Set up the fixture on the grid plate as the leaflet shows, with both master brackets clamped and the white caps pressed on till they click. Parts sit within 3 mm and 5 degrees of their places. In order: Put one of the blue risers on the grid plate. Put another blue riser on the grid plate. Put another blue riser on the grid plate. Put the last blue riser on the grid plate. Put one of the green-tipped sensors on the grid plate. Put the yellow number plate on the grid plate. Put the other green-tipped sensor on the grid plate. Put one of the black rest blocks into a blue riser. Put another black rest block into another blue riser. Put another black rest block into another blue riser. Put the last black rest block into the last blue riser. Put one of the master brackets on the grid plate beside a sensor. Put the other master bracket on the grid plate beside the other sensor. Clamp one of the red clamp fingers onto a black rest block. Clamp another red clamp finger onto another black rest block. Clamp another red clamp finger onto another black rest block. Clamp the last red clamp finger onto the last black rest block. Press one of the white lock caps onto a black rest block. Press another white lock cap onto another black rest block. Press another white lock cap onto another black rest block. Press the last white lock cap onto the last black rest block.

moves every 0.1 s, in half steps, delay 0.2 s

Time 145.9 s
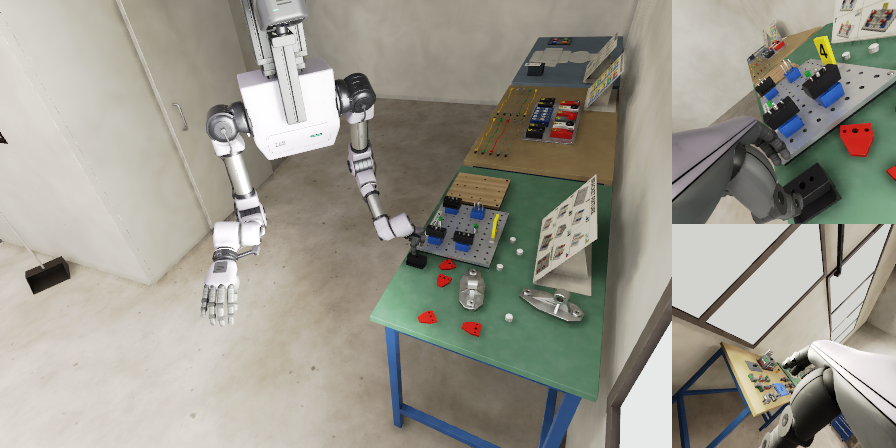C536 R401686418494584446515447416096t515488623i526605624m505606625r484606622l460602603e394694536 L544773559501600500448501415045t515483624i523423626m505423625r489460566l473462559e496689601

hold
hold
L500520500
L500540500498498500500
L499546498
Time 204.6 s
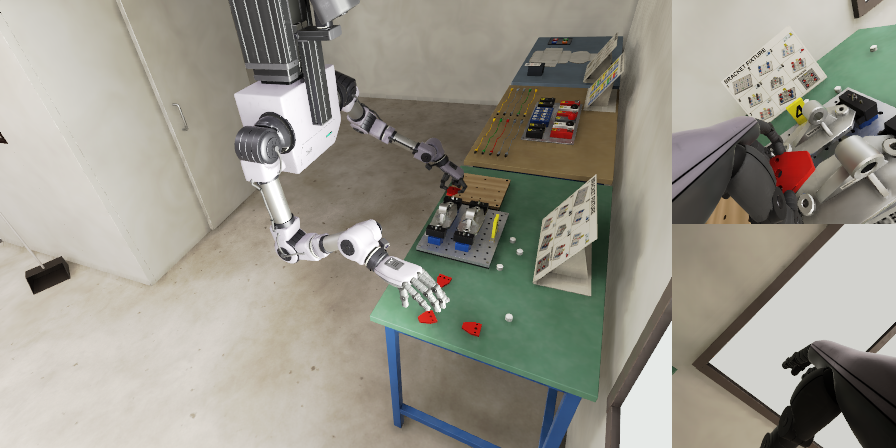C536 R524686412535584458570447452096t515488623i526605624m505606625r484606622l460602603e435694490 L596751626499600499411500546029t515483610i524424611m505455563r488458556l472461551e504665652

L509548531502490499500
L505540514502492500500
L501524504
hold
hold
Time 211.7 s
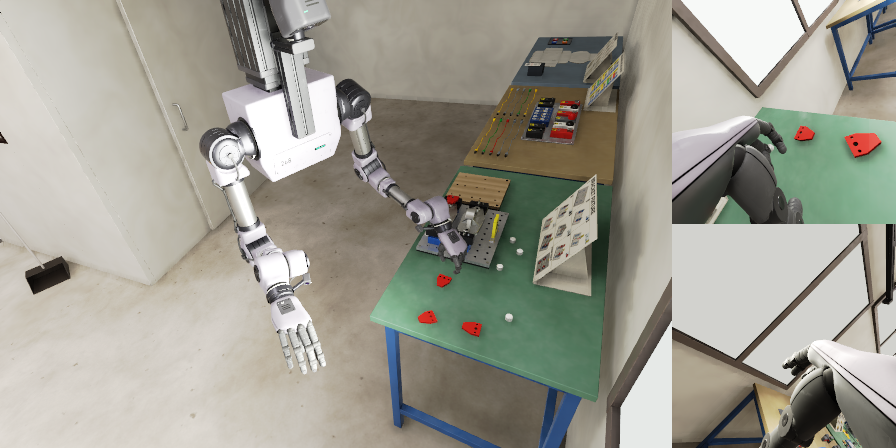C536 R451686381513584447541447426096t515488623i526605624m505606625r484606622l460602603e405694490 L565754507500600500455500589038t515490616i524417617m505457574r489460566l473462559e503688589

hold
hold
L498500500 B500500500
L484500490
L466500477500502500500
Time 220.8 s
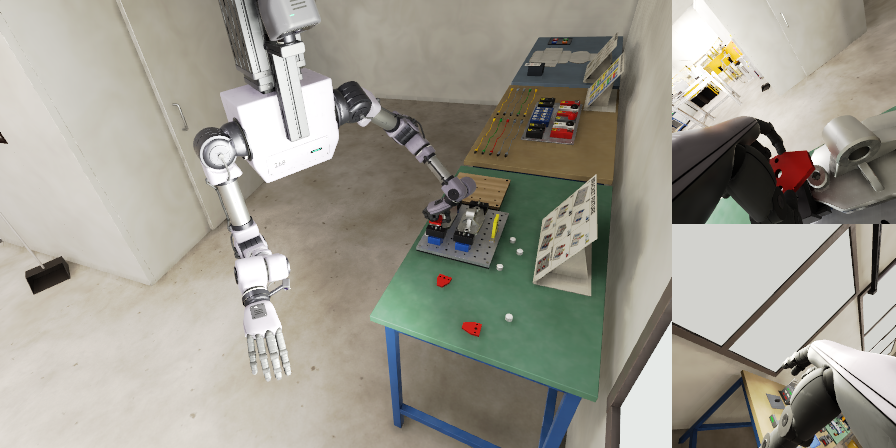C536 R437686379508584446535447423096t515488623i526605624m505606625r484606622l460602603e400694491 L570762586500600501593500462029t515483610i524424611m505455563r488457555l472460551e541660603

L499526496
L500524498
L500522502
L498520500
L500514500
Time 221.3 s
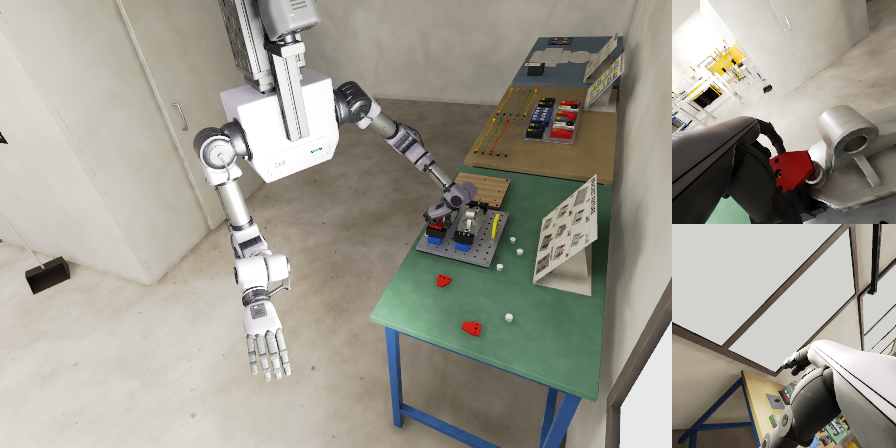C536 R437686379508584446535447423096t515488623i526605624m505606625r484606622l460602603e400694491 L570767586498600504593503463029t515483610i524424611m505455563r488457555l472460551e538667597

hold
hold
Lt504483497i499517494
Lt501494500i499506499
Lt500500501i500500501
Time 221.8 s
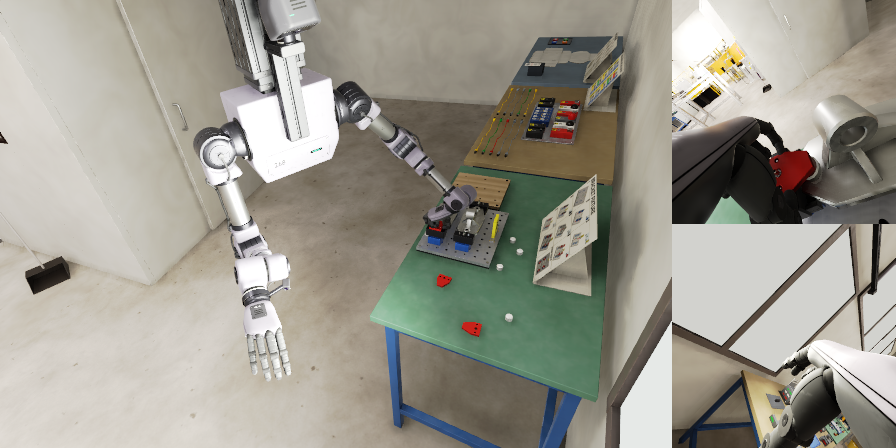C536 R437686379508584446535447423096t515488623i526605624m505606625r484606622l460602603e400694491 L570770586498600504593503463029t515483609i524424611m505455563r488457555l472460551e537670595

Lt500501501i500500501
Lt500501502i500500502
hold
hold
L498482500t500501503i500500502
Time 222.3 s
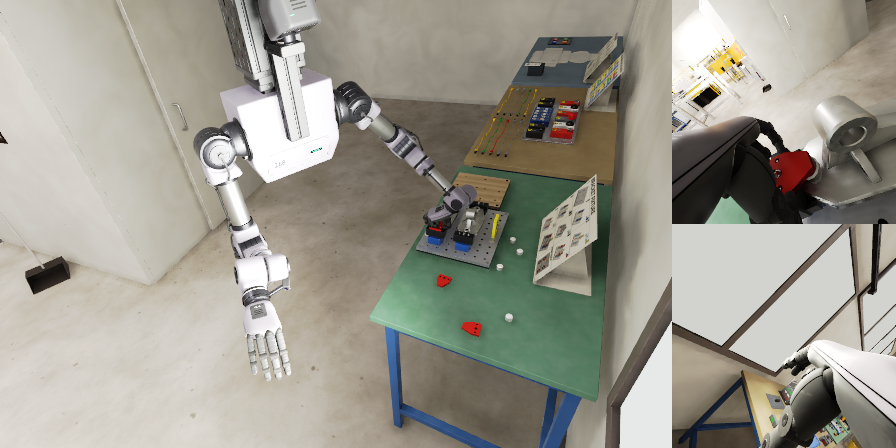C536 R437686379508584446535447423096t515488623i526605624m505606625r484606622l460602603e400694491 L570769586499600504593503463032t515485610i524421613m505455563r488457555l472460551e537670595

L497462497500498502500t500503505i500499505
L493454480500488502500t500503504i500499504
L487462453500476500500t500503503i500498502m500501505r500502504l500502504
L478478429500468500500t500502501m500502507r500503506l500501504
L475492420498464501500i500498499m500502508r500503507l500501505
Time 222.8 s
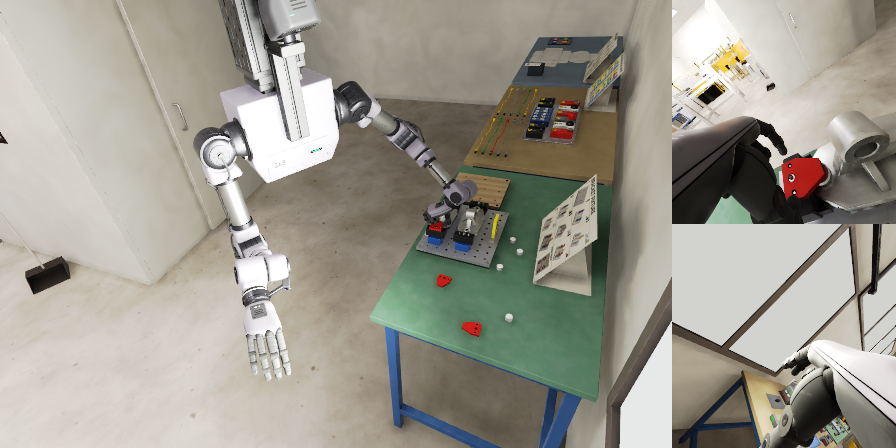C536 R437686379508584446535447423096t515488623i526605624m505606625r484606622l460602603e400694491 L569762583498600504595503469036t515488616i524420618m505455563r488457555l472460551e540664600

L474502421498466501500m500500506r500501506l500501505
L479510435498472500500r500500504
L484518455498478500500i500499500m500500502r500500503
L491522471500484500500t501501499
L497516487500490500500m500500501l500500501
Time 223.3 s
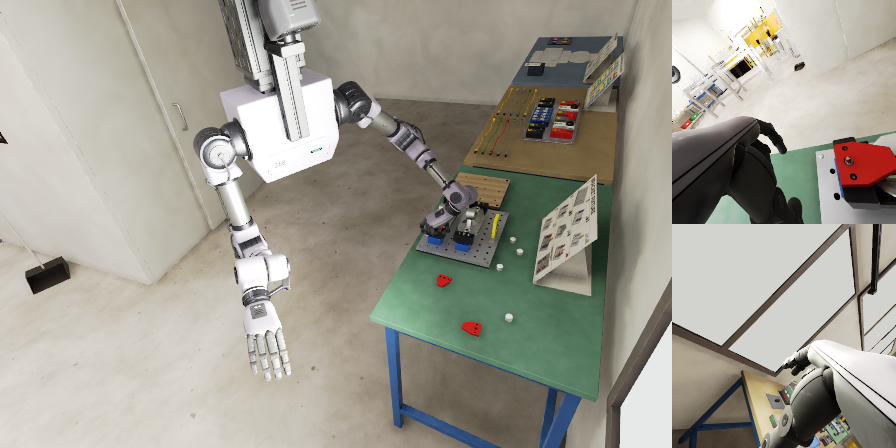C536 R437686379508584446535447423096t515488623i526605624m505606625r484606622l460602603e400694491 L563761565498600503600502497037t515489616i524418617m505456573r489460565l473462559e540664599

Lt500501500
hold
hold
B501500500
B507504500
B518511500
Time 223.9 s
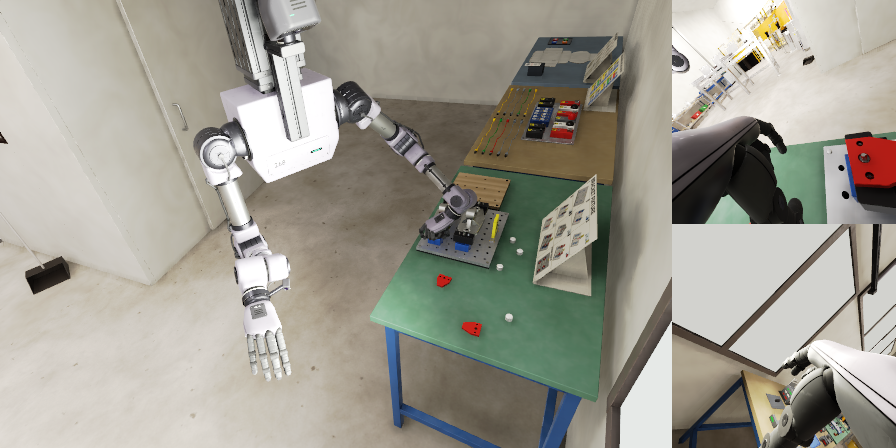C536 R437686379508584446535447423096t515488623i526605624m505606625r484606622l460602603e400694491 L562764562497600502600502503039t515490616i524417617m505456574r489460566l473462560e538668596

B532519501
B542525501
B549529501
B552530501
B550529501
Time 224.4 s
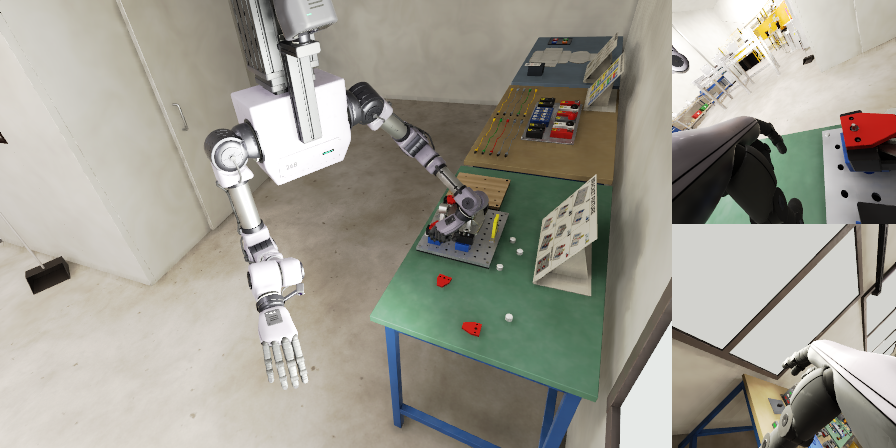C536 R449686372508584446535447423096t515488623i526605624m505606625r484606622l460602603e412694484 L574764556498600502600502503039t515490616i524417617m505456574r489460566l473462560e550668590

B544526501
B535520500
B522513500
hold
hold
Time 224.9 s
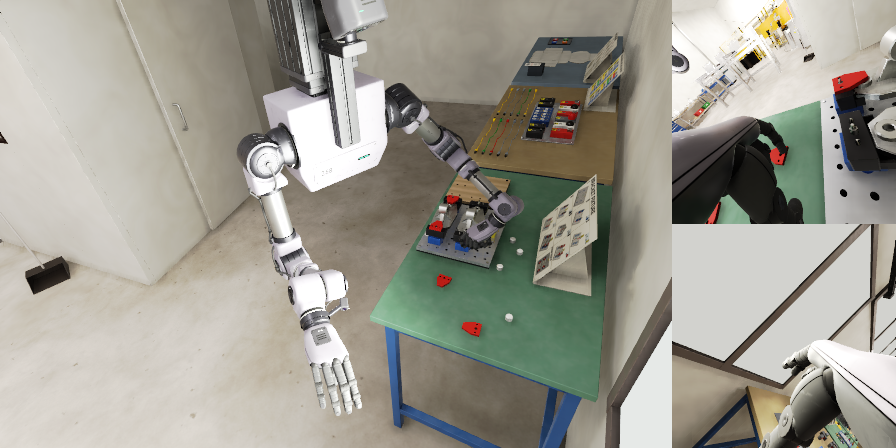C536 R475686358509584446536447423096t515488623i526605624m505606625r484606622l460602603e437694470 L599764541498600502600502503039t515490616i524417617m505456574r489460566l473462560e574668576

hold
hold
hold
hold
hold
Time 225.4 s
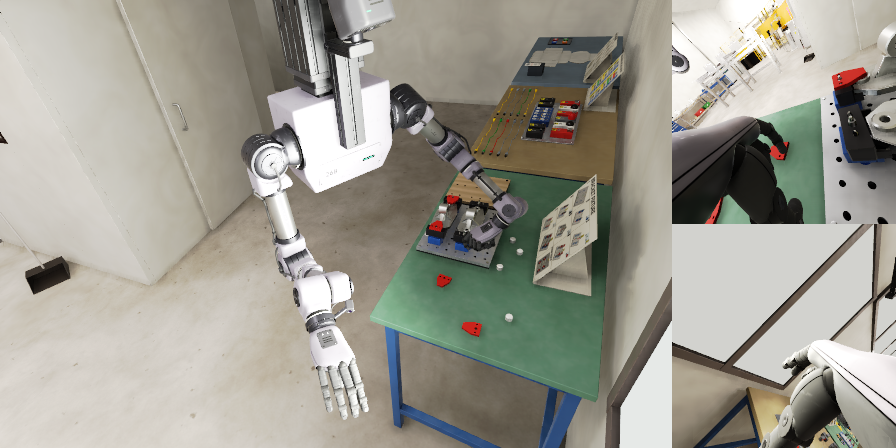C536 R476686357508584446536447423096t515488623i526605624m505606625r484606622l460602603e439694469 L601764540497600502600502503039t515490616i524417617m505456574r489460566l473462560e576668574

hold
L496500484500494500500
L490500467500486500500
L485500451500480500500
L481500442500474500500
L477500428498470500500
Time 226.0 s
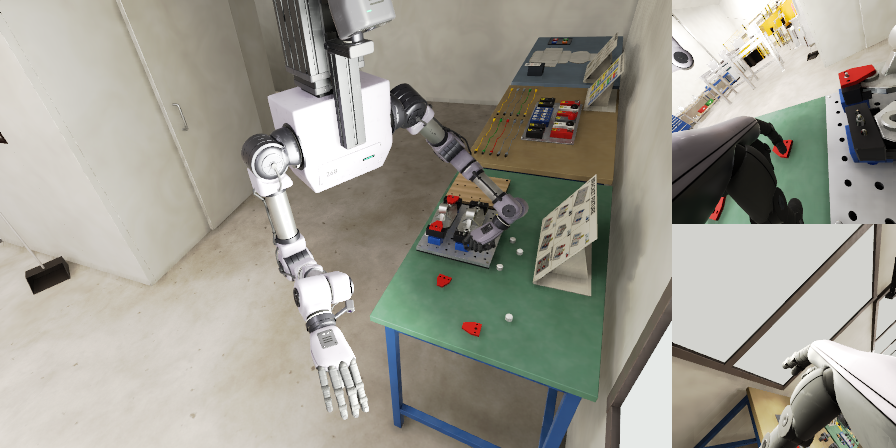C536 R476686357508584446536447423096t515488623i526605624m505606625r484606622l460602603e439694469 L600764537497600502600502508039t515490616i524417617m505456574r489460566l473462560e576668574

L475500420499466498500
L474500415499464498500
L474500415498464500500
L474500415498464500500
L475502418500464500500
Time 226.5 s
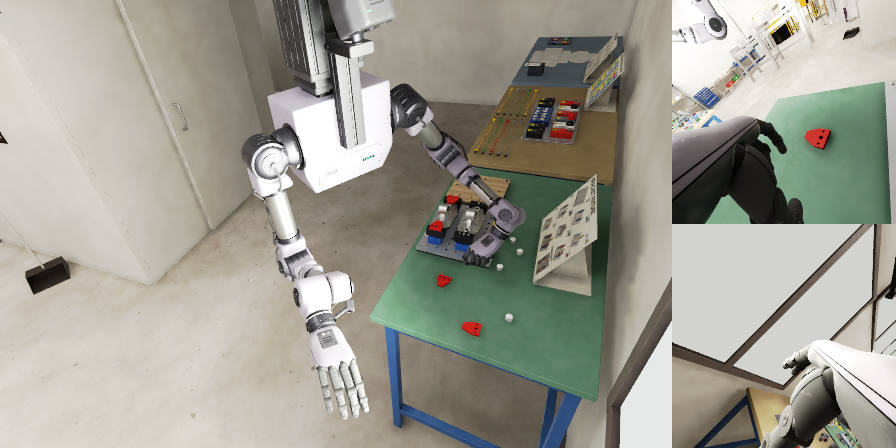C536 R476686357508584446536447423096t515488623i526605624m505606625r484606622l460602603e439694469 L594764518498600501594501535039t515490616i524417617m505456574r489460566l473462560e572673571

L473502417500464500500
L474504413499464498500
L474508415499464498500
L473514417499464498500
L476520422500466498500
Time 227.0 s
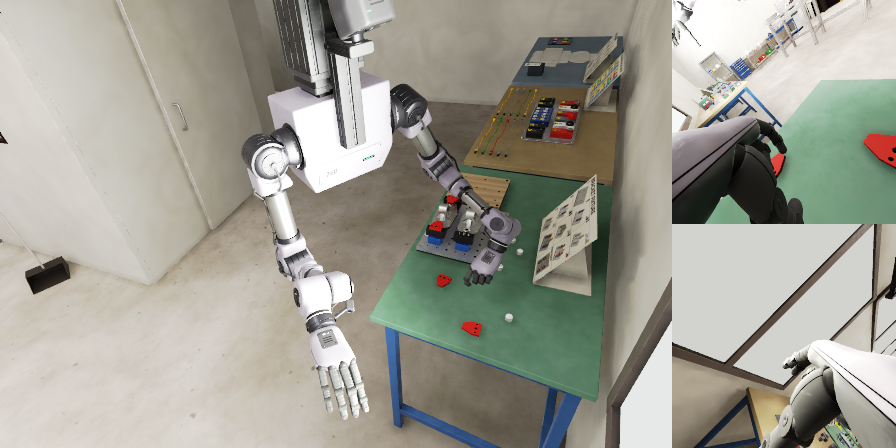C536 R476686357508584446536447423096t515488623i526605624m505606625r484606622l460602603e439694469 L587765496498600501577501564039t515490616i524417617m505456574r489460566l473462560e563681564

L476530422500466498500
L478540429499466498500
L480550439499466498500
L484554457500470498500
L490552475500476498500
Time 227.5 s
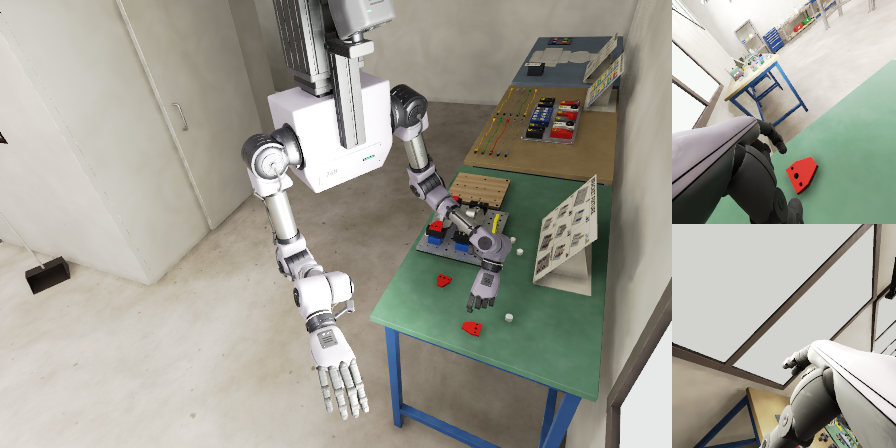C536 R476686356508584446536447423096t515488623i526605624m505606625r484606622l460602603e439694469 L581771475499600500553500585039t515490616i524417617m505456574r489460566l473462560e550690550

L497546489500480498500
L499538496499484498500
L500520498499492498500
hold
hold
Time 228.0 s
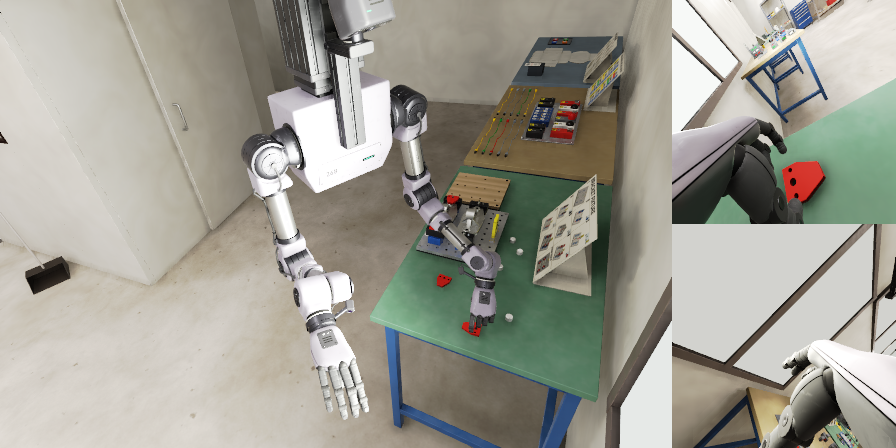C536 R476686357508584446536447423096t515488623i526605624m505606625r484606622l460602603e439694469 L578784468500600500533500594039t515490616i524417617m505456574r489460566l473462560e544693540

hold
L500520502
L500538502
L498540500
L499532498
